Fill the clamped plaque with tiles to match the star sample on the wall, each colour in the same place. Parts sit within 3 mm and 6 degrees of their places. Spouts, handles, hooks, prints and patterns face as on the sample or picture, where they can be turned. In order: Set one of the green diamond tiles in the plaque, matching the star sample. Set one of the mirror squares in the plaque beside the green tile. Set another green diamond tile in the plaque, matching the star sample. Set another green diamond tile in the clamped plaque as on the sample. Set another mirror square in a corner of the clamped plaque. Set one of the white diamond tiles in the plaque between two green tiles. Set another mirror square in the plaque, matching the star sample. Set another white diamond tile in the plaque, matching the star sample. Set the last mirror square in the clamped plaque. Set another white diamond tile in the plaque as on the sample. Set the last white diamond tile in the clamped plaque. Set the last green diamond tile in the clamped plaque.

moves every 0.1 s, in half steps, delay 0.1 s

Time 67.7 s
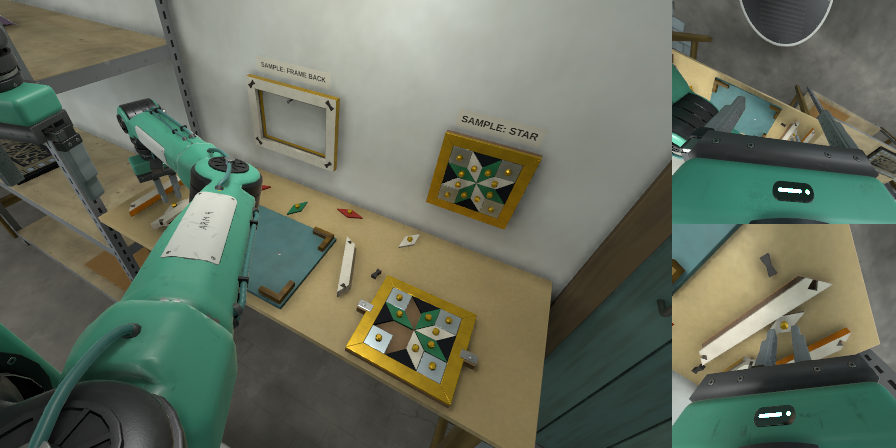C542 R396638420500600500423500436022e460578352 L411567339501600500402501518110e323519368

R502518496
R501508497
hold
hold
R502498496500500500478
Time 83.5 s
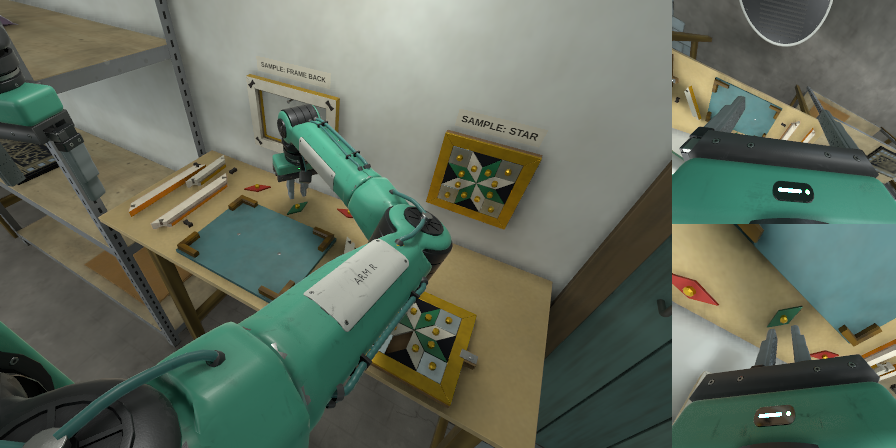C542 R476634425492598517410500457022e527583334 L411567339500600500402500518110e323519368

hold
R501500497
hold
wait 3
R501498497
hold
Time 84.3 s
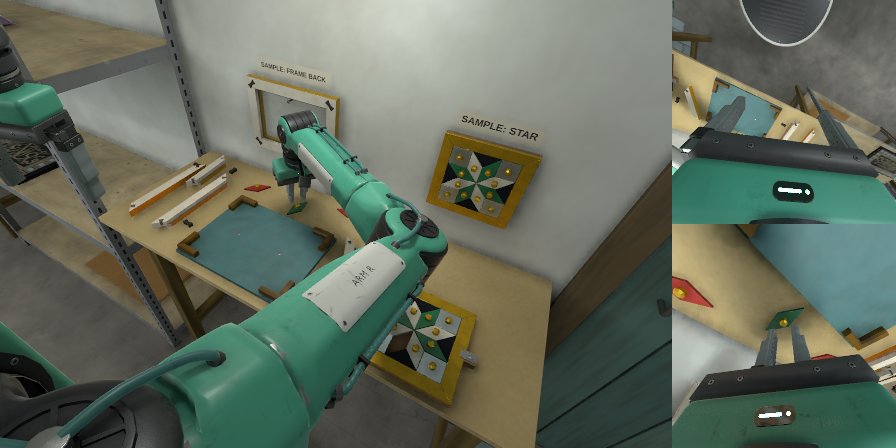C542 R476637425492598517410500457022e526584334 L411567339500600500402500518110e323519368

hold
hold
R499512498e497500502
R497526499500498500500
R497526499
R499520498
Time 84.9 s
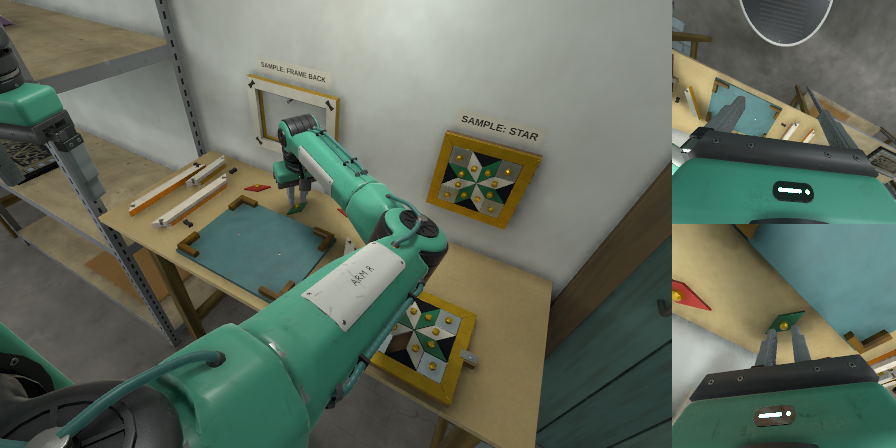C542 R476639425492598517410500456022e526584334 L411567339500600500402500518110e323519368

hold
hold
hold
R499498498500500500478
hold
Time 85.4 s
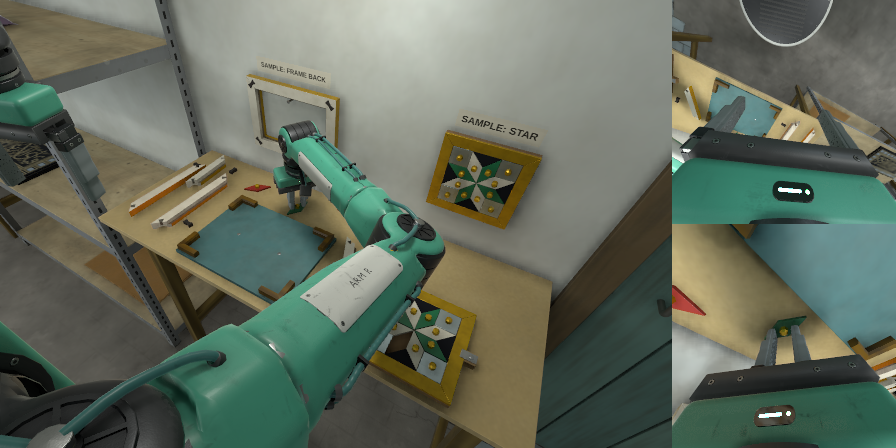C542 R476642425492598517410500456022e526586333 L411567339500600500402500518110e323519368

hold
hold
R499486498
R499468498
R504450491
